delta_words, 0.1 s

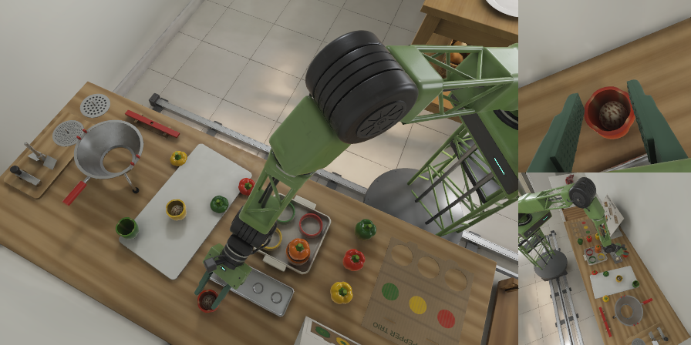R -133 972 107, -51 55 -66, -79 0 61, 47. Base. Camera 1055, 0 90 44, 100 -1 0

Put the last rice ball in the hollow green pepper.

R right 11 up 6 away 28 cw 1 B500500500
